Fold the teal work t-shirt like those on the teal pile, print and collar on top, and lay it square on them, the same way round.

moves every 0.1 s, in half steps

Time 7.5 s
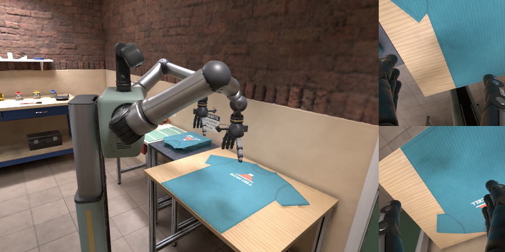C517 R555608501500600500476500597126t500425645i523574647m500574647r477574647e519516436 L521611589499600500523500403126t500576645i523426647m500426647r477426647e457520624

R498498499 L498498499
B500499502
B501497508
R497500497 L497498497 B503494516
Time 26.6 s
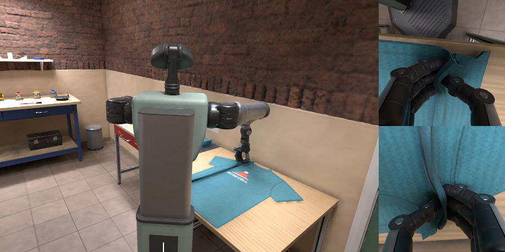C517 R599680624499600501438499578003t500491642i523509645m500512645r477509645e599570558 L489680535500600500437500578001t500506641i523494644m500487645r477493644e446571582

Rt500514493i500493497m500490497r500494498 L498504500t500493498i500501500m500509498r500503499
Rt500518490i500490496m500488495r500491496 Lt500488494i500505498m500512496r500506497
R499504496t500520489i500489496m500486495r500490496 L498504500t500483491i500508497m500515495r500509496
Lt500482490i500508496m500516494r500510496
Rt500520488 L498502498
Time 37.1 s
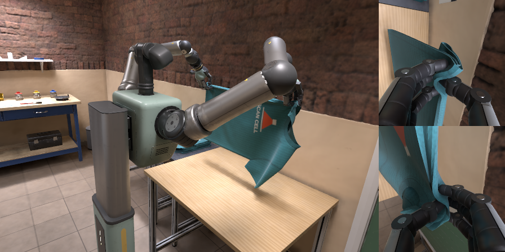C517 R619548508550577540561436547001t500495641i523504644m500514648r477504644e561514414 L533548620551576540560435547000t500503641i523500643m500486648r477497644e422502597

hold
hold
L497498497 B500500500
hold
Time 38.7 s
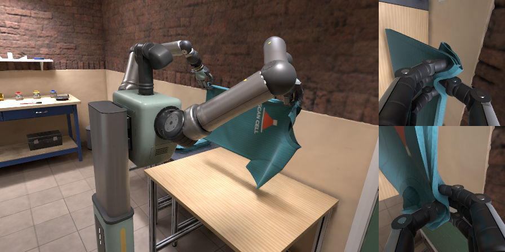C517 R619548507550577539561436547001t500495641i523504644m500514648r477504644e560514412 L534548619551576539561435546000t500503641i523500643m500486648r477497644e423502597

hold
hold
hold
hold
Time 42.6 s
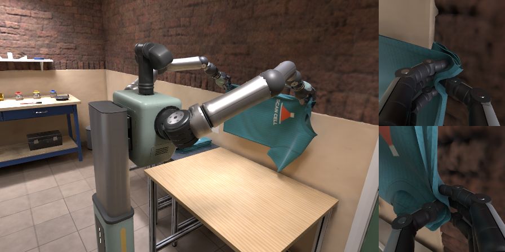C517 R660552556568550554539414531000t500496641i523504644m500514648r477504644e570522454 L574552667568550553540413531000t500503641i523500643m500486648r477497644e452519605

hold
hold
hold
hold
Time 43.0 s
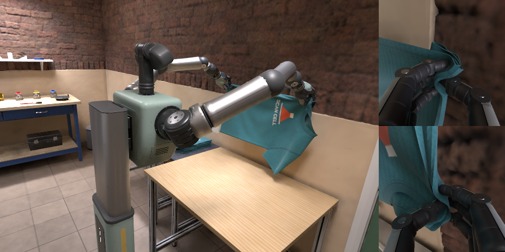C517 R661552556568550554540414531000t500496641i523504644m500514648r477504644e570522454 L574552667568550553540414531000t500503641i523500643m500486648r477497644e452519605

hold
hold
hold
hold
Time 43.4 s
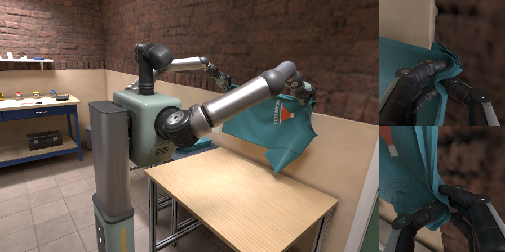C517 R661552556568550554540414531000t500496641i523504644m500514648r477504644e570522454 L574552667568550553540413531000t500503641i523500643m500486648r477497644e452519605

hold
hold
hold
hold
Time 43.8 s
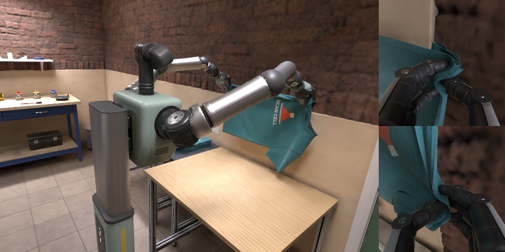C517 R661552556568550554539414531000t500496641i523504644m500514648r477504644e570522454 L574552667568550553540413531000t500503641i523500643m500486648r477497644e452519605

hold
hold
hold
hold
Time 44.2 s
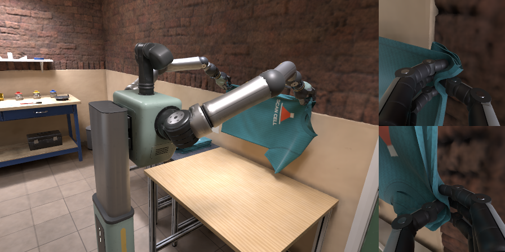C517 R661552556568550554539414531000t500496641i523504644m500514648r477504644e570522454 L574552667568550553540413531000t500503641i523500643m500486648r477497644e452519605

hold
hold
hold
hold
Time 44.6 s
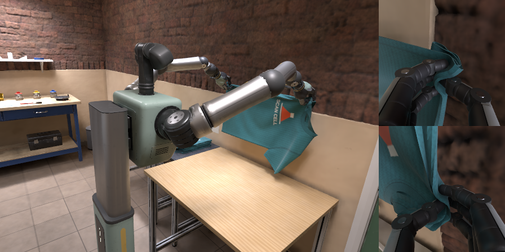C517 R661552556568550554539414531000t500496641i523504644m500514648r477504644e570522454 L574552667568550553540413531000t500503641i523500643m500486648r477497644e452519605

hold
hold
hold
hold
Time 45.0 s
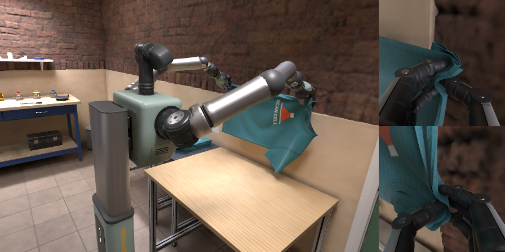C517 R661552556568550554539414531000t500496641i523504644m500514648r477504644e570522454 L574552667568550553540413531000t500503641i523500643m500486648r477497644e452519605

hold
hold
hold
hold
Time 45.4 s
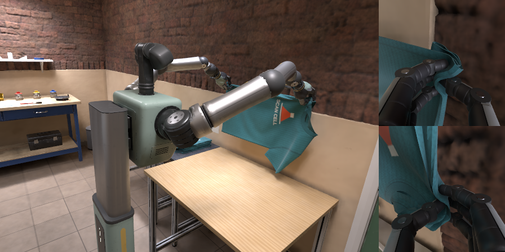C517 R661552556568550554539414531000t500496641i523504644m500514648r477504644e570522454 L574552667568550553540413531000t500503641i523500643m500486648r477497644e452519605

hold
hold
hold
hold
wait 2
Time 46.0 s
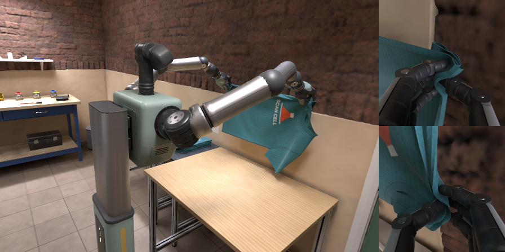C517 R661552556568550554539414531000t500496641i523504644m500514648r477504644e570522454 L574552667568550553540413531000t500503641i523500643m500486648r477497644e452519605

hold
hold
hold
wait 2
R492508488 L489506491499498501500
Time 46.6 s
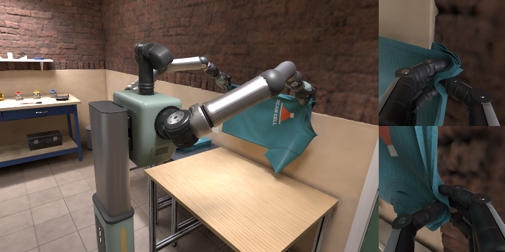C517 R660552556568550554539414531000t500496641i523504644m500514648r477504644e570522454 L574552667568550553540414531000t500503641i523500643m500486648r477497644e452519605

R484520480499500501500 L479518484497498503500
R471526470496502504500 L467526474496500504500
R460528464496502507500 L456528468496500507500
R450526459494500508500e499494465 L449526463494500508500
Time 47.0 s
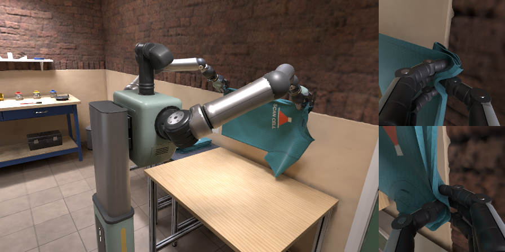C517 R654558550566554552543416533000t500496641i523504644m500514648r477504644e571523447 L567558661565555552543416534000t500503641i523500643m500486648r477497644e446519607

R447520456493500510500 L446520460493500510500
R447520456493500510500 L446520460491500508500
R449524458491500511500 L447524462491500508500
R453530459491500511500 L450530462491500511500
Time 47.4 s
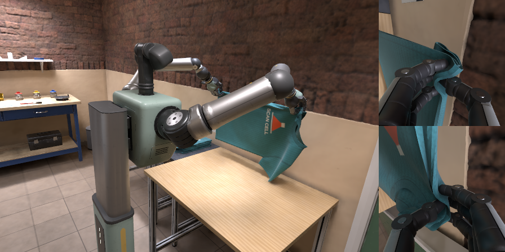C517 R643564542562562549548421538000t500496641i523504644m500514648r477504644e570521437 L556564653562562549548421538000t500503641i523500643m500486648r477497644e437519609

R456534462491502511500 L453534465491500511500e480496502
R457540464491502511500 L456538465491500511500
R456540465493500510500e499502482 L454542466491500511500
R457542466493500510500e499504482 L456542468493500510500
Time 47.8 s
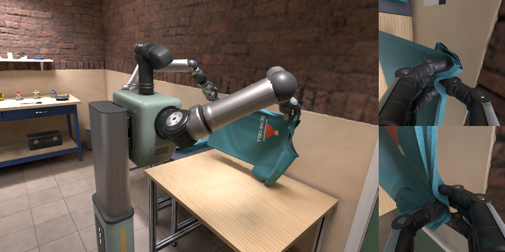C517 R634573535558568545554427542000t500496641i523504644m500514648r477504643e570522431 L546573646557569545555428543000t500503641i523500643m500486648r477497644e431519610

R458542465493500510500e500506483 L457540469493500510500m500522491
R458544465491500511500 L458542468493498510500
R458544465491500511500 L457544466493498510500
R460544466493500510500 L458544468491500508500e486524514
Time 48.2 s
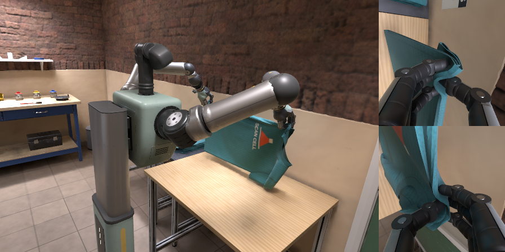C517 R625583528552575541559434546000t500496641i523504644m500514648r477504643e570523427 L538582639552575541559434546000t500503641i523500643m500486648r477497644e427520611

R460544466493500510500 L457544469491500508500r500509495e485530517
R458544468493500510500 L457544469493500510500
R458542468493500510500 L460544469493500510500
R468536472494500508500 L468536475494500508500
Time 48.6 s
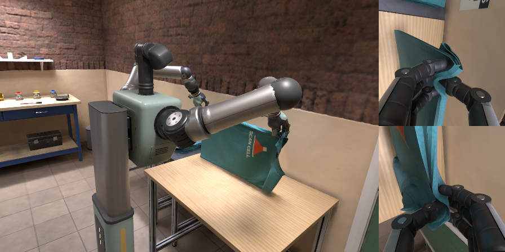C517 R617592522547580537563440550000t500496641i523504644m500514648r477503643e571526422 L529592633547580537563440550000t500503641i523500643m500486648r477497644e423525614

R478526480 L475526482494500506500
R486514488497500503500 L485514490497500503500
R494504494 L493504496
hold
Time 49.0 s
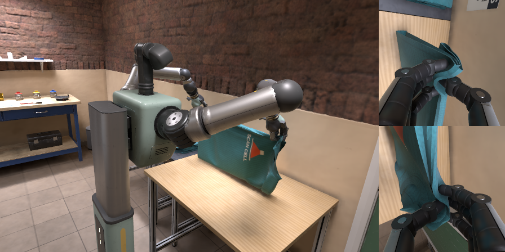C517 R615595520546581536564442550000t500496641i523504644m500514648r477503643e571527421 L527595631545582536564442551000t500503641i523500643m500486648r477497644e422527614

hold
hold
hold
hold
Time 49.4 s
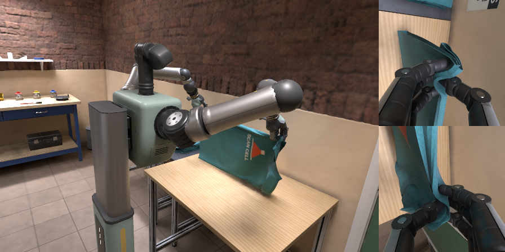C517 R615595520546581536564442550000t500496641i523504644m500514648r477503643e571528421 L527595631545582536564442551000t500503641i523500643m500486648r477497644e422527614

hold
hold
hold
hold
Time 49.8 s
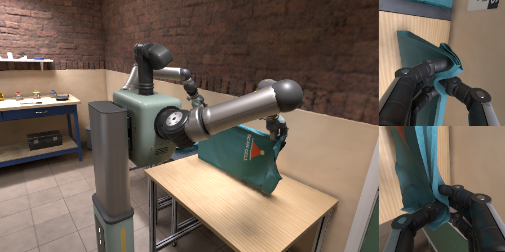C517 R615595520546581536564442550000t500496641i523504644m500514648r477503643e571527421 L527595631545582536564442551000t500503641i523500643m500486648r477497644e422527614

hold
hold
hold
hold
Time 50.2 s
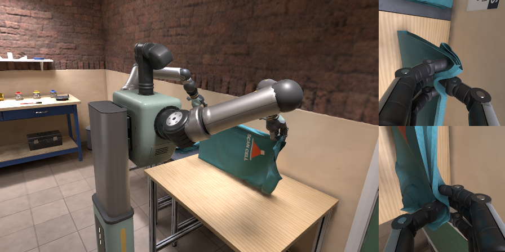C517 R615595520546581536564442550000t500496641i523504644m500514648r477503643e571527421 L527595631545582536564442551000t500503641i523500643m500486648r477497644e422527614

hold
hold
hold
hold
hold
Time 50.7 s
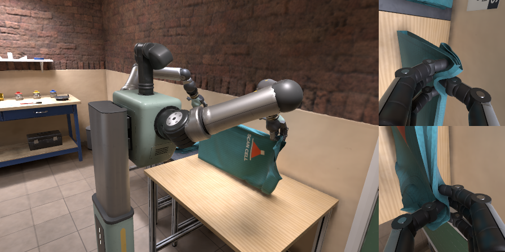C517 R615595520546581536564442550000t500496641i523504644m500514648r477503643e571527421 L527595631545582536564442551000t500503641i523500643m500486648r477497644e422527614

hold
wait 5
R499498499 L500496500
R503498500 L501496501 B498500500
R506498503 L506498503 B495500500
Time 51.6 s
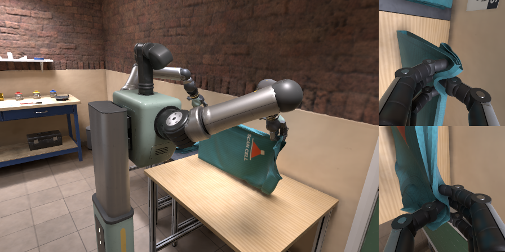C517 R615595520546581536564442550000t500496641i523504644m500514648r477503643e571527421 L528595631545582536564442551000t500503641i523500643m500486648r477497644e422527614

R508498506 L507498504 B493500500
R511496506 L510496507 B491500500
R514496509e502494520 L512496510 B489500500
R518496510 L517498512 B488500500
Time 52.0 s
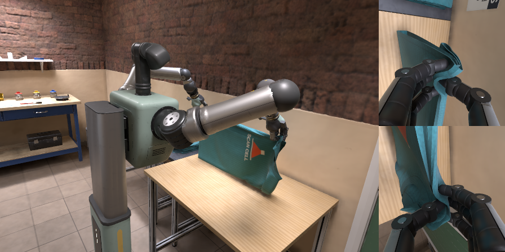C517 R615595520546581536564442551000t500496641i523504644m500514648r477503643e568527421 L527595631545582536564442551000t500503641i523500643m500486648r477497644e421526612

R521496513 L517498515 B487500500
R522498515 L521498516 B486500500
R524498516 L522498518 B485500500
R522498515 L522496518 B485500500
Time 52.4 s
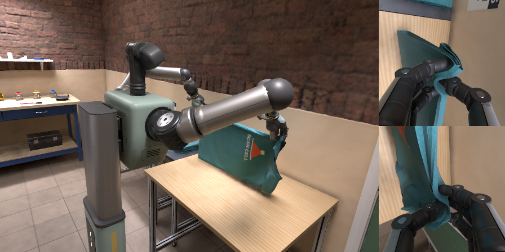C517 R615595520546582536564442551000t500496641i523504644m500514648r477503643e564527422 L527595631545582536564443551000t500503641i523500643m500486648r477497644e421527608

R522498515 L522496518 B484500500
R525498515 L522498518 B484500500
R525496515 L521498516e530496494 B485500500
R524496516 L521496516 B485500500
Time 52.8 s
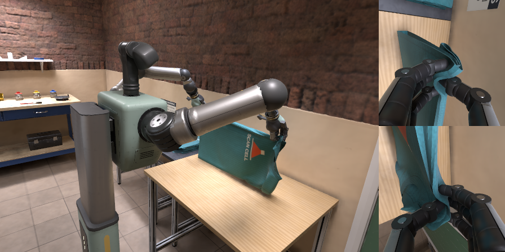C517 R614595520546582536564442551000t500496641i523504644m500514648r477503643e560527423 L527595631545582536564443551000t500503641i523500643m500486648r477497644e421526603

R522498515e501496530 L521496516 B486500500
R518498510 L517498515 B488500500
R517496509 L514498512 B489500500
R514498509 L512498510 B490500500
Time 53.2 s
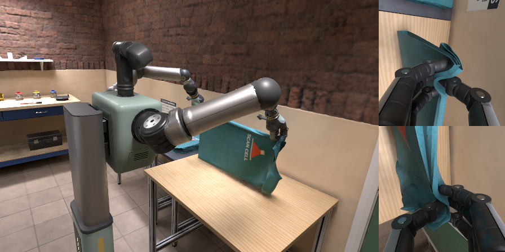C517 R614595520546582536564442551000t500496641i523504644m500514648r477503643e555527424 L527595631545582536564443551000t500503641i523500643m500486648r477497644e420526599

R511498506 L510498507 B492500500
R508498503 L506498506 B494500500
R504498502 L503498503
R503498500 B499500500
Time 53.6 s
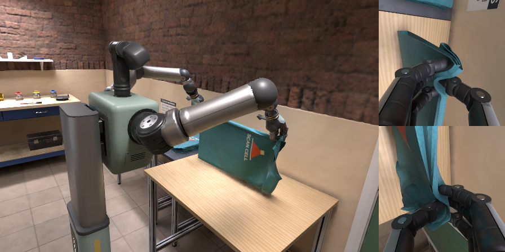C517 R614595520546581536564442551000t500496641i523504644m500514648r477503643e554527425 L527595631545582536564442551000t500503641i523500643m500486648r477497644e420526597

hold
hold
hold
hold
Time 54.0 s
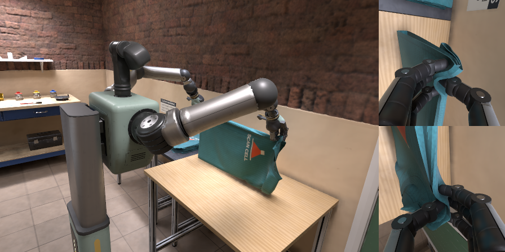C517 R614595520545582536564442551000t500496641i523504644m500514648r477503643e554527425 L527595631545582536564442551000t500503641i523500643m500486648r477497644e420526597

R497498497 L497498497
hold
hold
hold
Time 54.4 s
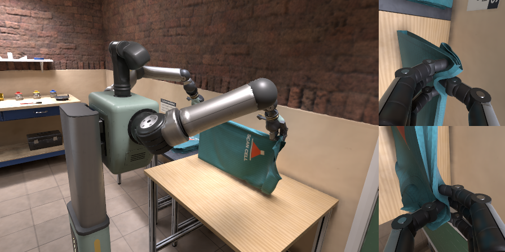C517 R614595520546581536564442550000t500496641i523504644m500514648r477503643e554527425 L527595631545582536564442551000t500503641i523500643m500486648r477497644e420526597

hold
R488504490 L486504491
R476512481499500501500 L475512482
R463520472 L461520474499500501500
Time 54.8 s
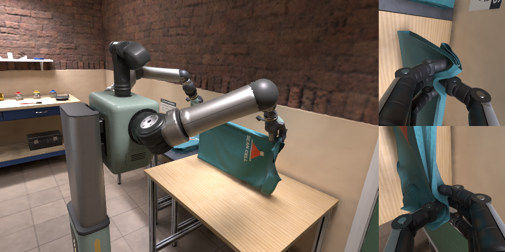C517 R612597519545582535564443551000t500496641i523504644m500514648r477503643e554528423 L525597629545582536564442551000t500503641i523500643m500486648r477497644e418527598

R454526466498500504500 L453528468497500503500
R451534463497500506500 L451534466497500503500
R454538463497500506500r500493497e501508475 L456538465496500504500
R456542465496500504500 L457542466496500504500
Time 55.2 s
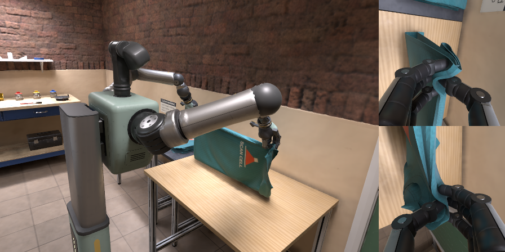C517 R603604511543584534566445552000t500496641i523504644m500514648r477503643e554530415 L516604622543583534566445552000t500503641i523500643m500486648r477497644e411530600

R457542466496500504500 L457542466497500506500
R457544466496500507500 L456544468496500507500
R458544468496500507500e509534480 L458546468494500506500e486512505
R460546469496500504500 L460546469496500504500e487518507
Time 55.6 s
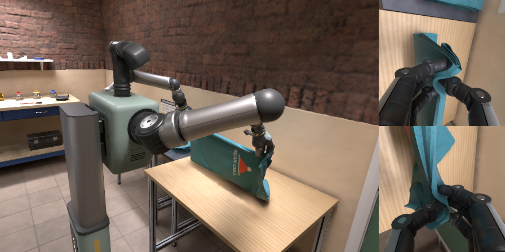C517 R594614505540586531568449553000t500496641i523504644m500514648r477503643e555535410 L507614615540586531568449553000t500503641i523500643m500486648r477497644e407533602

R458548468496500504500 L460546469496500504500e484534512
R460544469497500506500 L457546469497500506500e484536512
R460544469497500506500 L457546469496500504500e486526508
R460546469497500506500 L460546469496500504500
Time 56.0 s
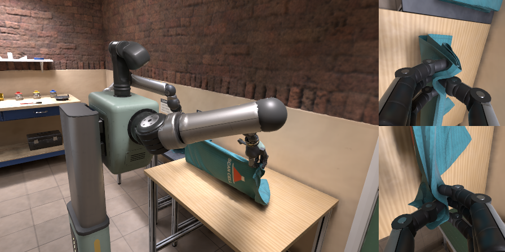C517 R585624498537588529569453554000t500496641i523504644m500514648r477503643e555539406 L498624609537588529569453555000t500503641i523500643m500486648r477497644e402539604

R460544469497500503500 L460544469
R458546468497500503500 L460546469497500503500
R460546469497500503500 L461546471497500503500
R463546469497500503500e503536483 L461546471497500503500
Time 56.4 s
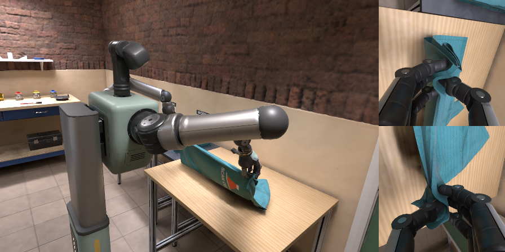C517 R577635492535590527570455555000t500496641i523504644m500514648r477503643e556544403 L490635602535590527570456556000t500503641i523500642m500486648r477497644e399544605

R461546468498500504500e502542482 L460546469497500503500e489534505
R461546468498500504500 L460546469498500504500e484538507
R461544471 L461546471e493532504
R460546469499500501500 L461548471499500501500e489526503
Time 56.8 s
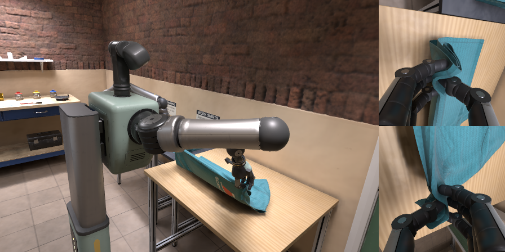C517 R569645485533591526571458556000t500496641i523504644m500514648r477503643e556551398 L482645596533591526571458556000t500503641i523500642m500486648r477497644e396551606

R460546469 L461546471
R460546469503500497500e496544476 L461546471503500497500e475540499
R458548468504500493500e491550467 L460548469506500492500e466550496
R458548468507500490500e488550464 L458548468507500490500e459552498
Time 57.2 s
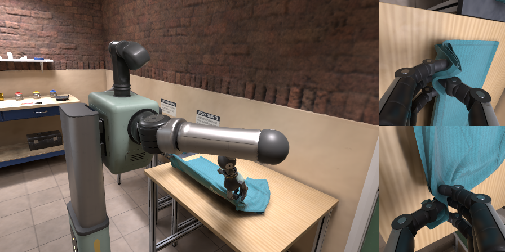C517 R561656479535590527571456555000t500496641i523504644m500514648r477503643e555560393 L474656590535589528570455555000t500503641i523500642m500486648r477497644e390559606

R460544472509498489500e480552456 L460546469507500490500r500509496e455554493
R458544471510498490500 L458546468507500490500e448550489
R458542468510500490500 L458544468509500489500e437546483
R467530474507500490500 L467530474509502489500e437536477
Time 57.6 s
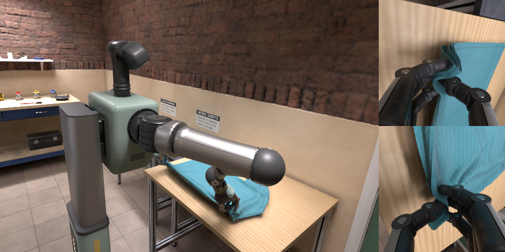C517 R552666473541585533567447552000t500496641i523504644m500514648r477503643e550570383 L465666583541585533567447553000t500503641i523500642m500486648r477498644e379570604

R474520481507500490500e470530457 L472520479507502490500e441526479
R478516485509500492500e466530455 L478516482504500490500e451520480
R479516484509500492500e468528461 L479516484507500490500e464524482
R482514484507498490500e474528472 L478514485507500490500e475530485
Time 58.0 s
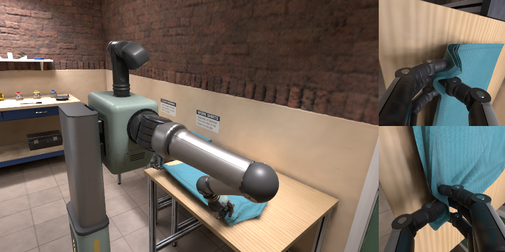C517 R546671469546581537564441549000t500496641i523504644m500514648r477503643e543576375 L460671578547581536563441550000t500503641i523500642m500485648r477498644e370576599

R483512483507498490500e481534485 L476514487507500490500e486536488
R486508483506500492500e487530493 L482510492506500492500e497534491
R495504489 L489504497
L499500501503500497500
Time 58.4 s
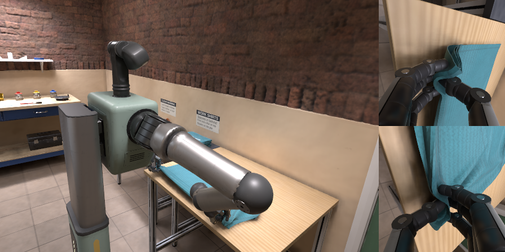C517 R543673466550577539561436548000t500496641i523504644m500514648r477503643e541581372 L456673576550577539560436548000t500503641i523500642m500485648r477498644e368581598

hold
hold
hold
hold
hold
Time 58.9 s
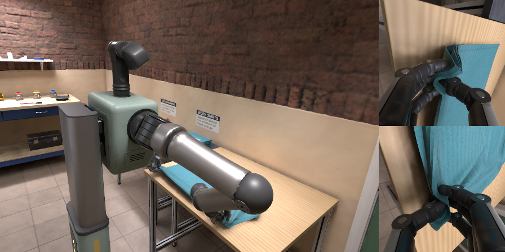C517 R544673466550577540560436548000t500496641i523504644m500514648r477503643e541581373 L457673577550577540560436548000t500503641i523500642m500485648r477498644e368582598

hold
Rr500493497
Rt500514492i500495498m500484493r500496498 Lt500486492i500502499m500519492r500505497
Rt500501499i500504501m500493497r500505501 Lt500500499i500493502m500508496r500495500
Rt500488503i500512503m500502499r500513503 Lt500513503i500484504m500499498r500486502
Rt500484504i500514503m500504499r500514503 Lt500517504i500483504m500496499r500485503
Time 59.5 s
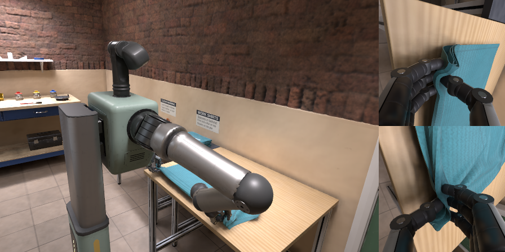C517 R544673466550577540560436548006t500491642i523511646m500514647r477510645e541581373 L457673577550577540560436548005t500508642i523491645m500486647r477490645e368582598

Rt500483504i500513502r500513502 Lt500518504i500485503m500495499r500486502
Rt500490502i500506501r500506501 Lt500511502i500493501m500496500r500493501
Rt500496501i500502500 Lt500504501i500498500m500499500r500498500
Rm500501500 Lt500501500m500499500
Rt500497500i500503500m500504500r500503500 Lt500503500i500497500m500496500r500497500
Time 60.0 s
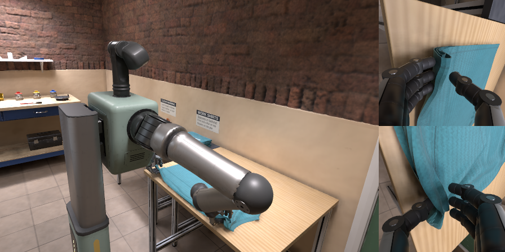C517 R544673466550577540560436548022t500479645i523519647m500518647r477519647e541581372 L457673577550577540560436548022t500521645i523481647m500481647r477481647e368582598

Rt500493500i500507500m500507500r500507500 Lt500507500i500493500m500493500r500493500
Rt500491500i500509500m500509500r500509500 Lt500509500i500491500m500491500r500492500
Lr500494500
hold
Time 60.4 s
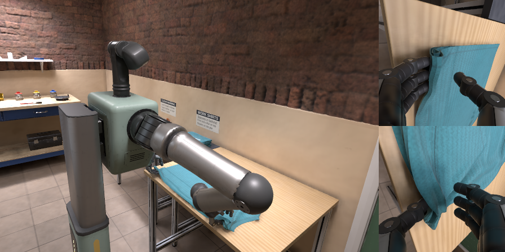C517 R544673466550577540560436548038t500471645i523527647m500527647r477527647e541581372 L457673577550577540560436548038t500528645i523473647m500473647r477473647e368582598

hold
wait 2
R496498501499500501500t500497500i500503500m500503500r500503500 L499498496497502503500t500503500i500497500m500497500r500497500
R494498500496500507500t500500499i500500499m500501500r500500499 L499496496494502506500t500501500i500499500m500499500r500499500
R493498498493500510500t500497500i500503500m500503500r500503500 L497494494491500508500t500503500i500497500m500497500r500496500
